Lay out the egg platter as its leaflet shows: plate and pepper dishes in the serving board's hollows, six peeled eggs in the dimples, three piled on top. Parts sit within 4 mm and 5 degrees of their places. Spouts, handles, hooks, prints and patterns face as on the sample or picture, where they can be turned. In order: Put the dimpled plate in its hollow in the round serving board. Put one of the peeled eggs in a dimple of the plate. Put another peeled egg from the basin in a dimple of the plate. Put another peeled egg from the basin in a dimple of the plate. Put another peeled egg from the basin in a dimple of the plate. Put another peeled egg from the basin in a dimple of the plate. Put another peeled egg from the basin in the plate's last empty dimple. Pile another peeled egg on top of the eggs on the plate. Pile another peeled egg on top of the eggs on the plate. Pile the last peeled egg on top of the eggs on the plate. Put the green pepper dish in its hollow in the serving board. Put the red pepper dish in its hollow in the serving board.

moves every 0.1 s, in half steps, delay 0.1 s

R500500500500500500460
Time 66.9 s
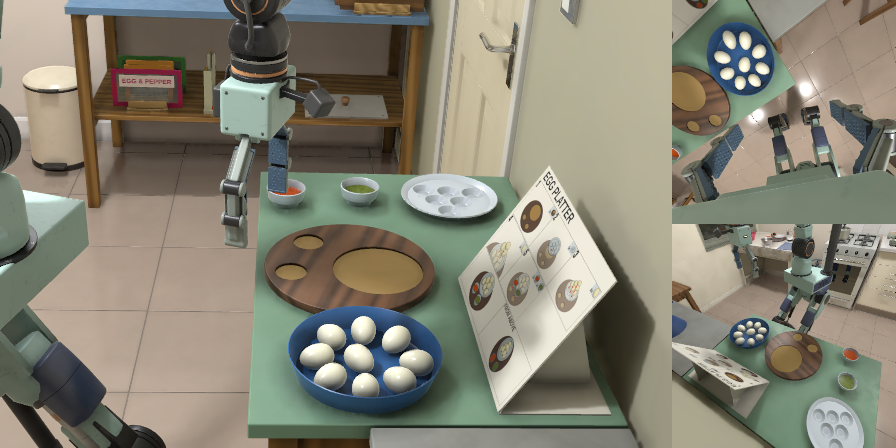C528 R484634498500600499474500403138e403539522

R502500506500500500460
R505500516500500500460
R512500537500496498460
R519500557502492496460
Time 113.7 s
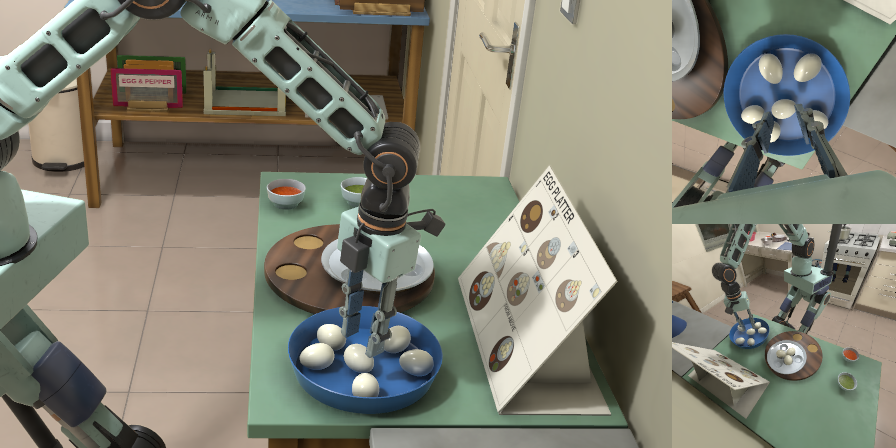C528 R520688516494600507565509425040e454567518

hold
hold
R500500500500500500513
hold
hold
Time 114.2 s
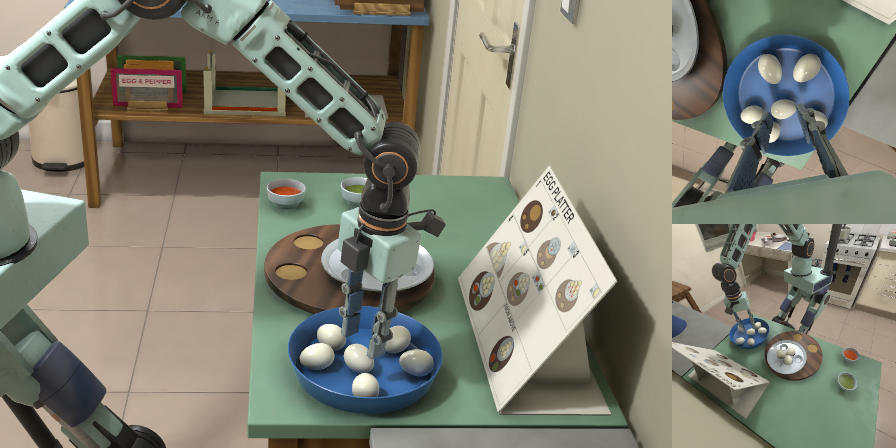C528 R521688516494600507565509425048e454567518

hold
R500504500
R500508502
R498518502
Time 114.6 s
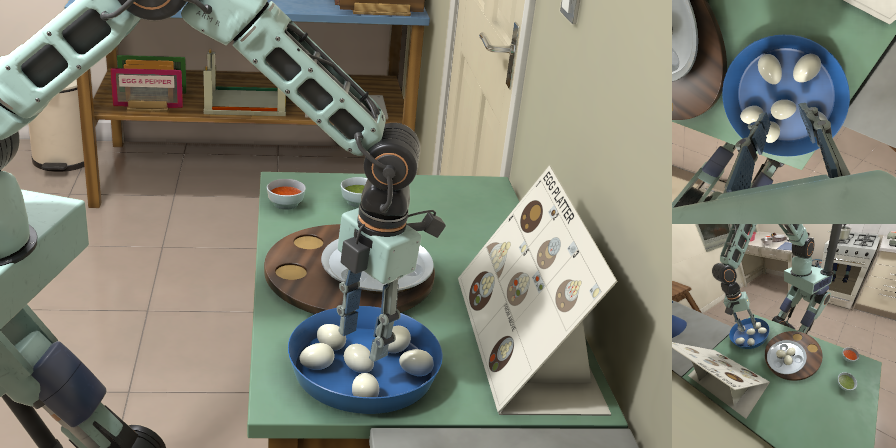C528 R521688516494600507565509425053e454567518

R498526502
R498528502
R500526502
R498520502
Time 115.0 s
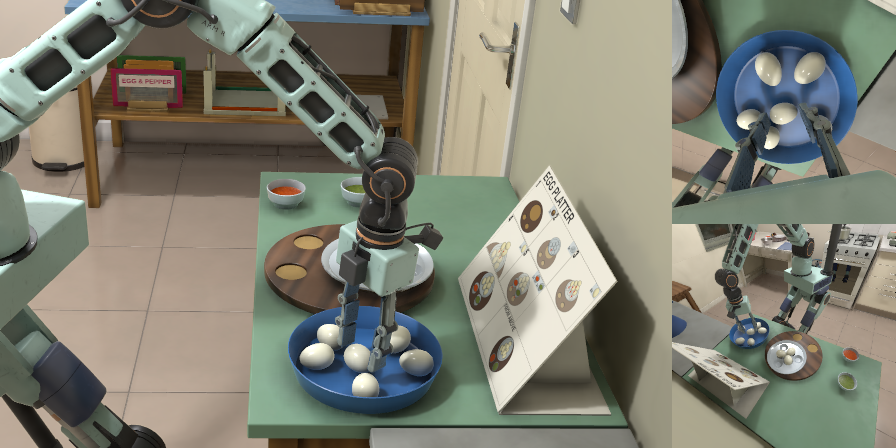C528 R520694516494600507565509425053e456569518

R500512500
R500506500
hold
hold
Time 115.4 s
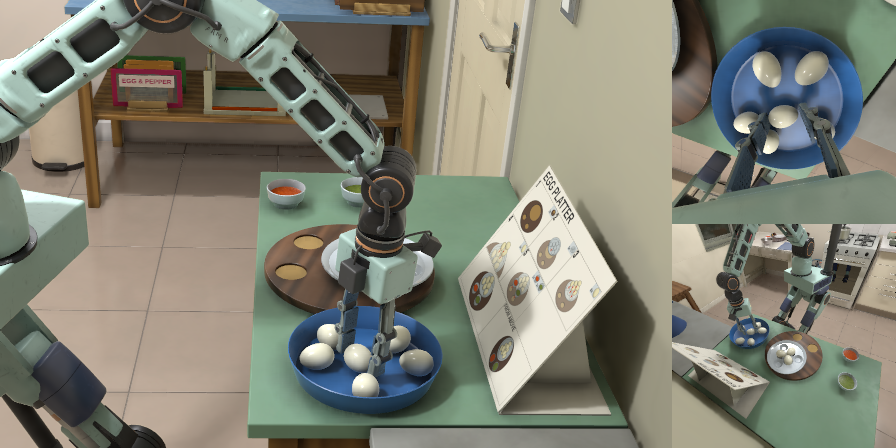C528 R520696516494600507565509425053e457571518

hold
R500500500500500500494
hold
hold
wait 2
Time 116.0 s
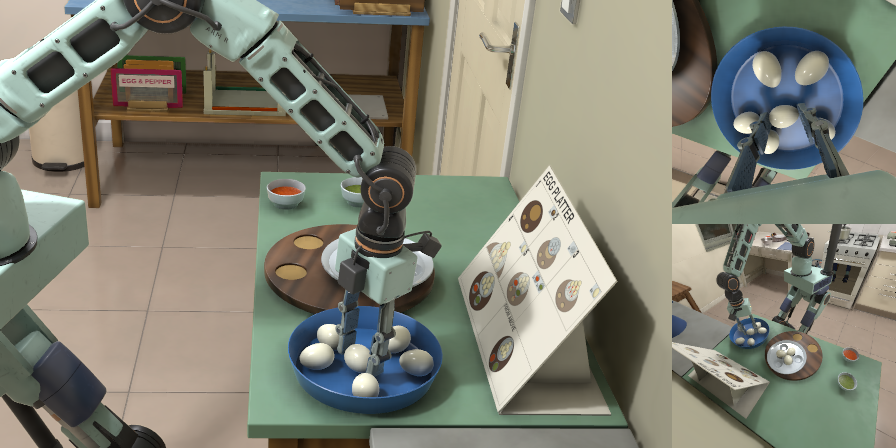C528 R520696516494600507565509425048e457571518

hold
R500492500
R500482498
R502466498
R504454504
R501450528
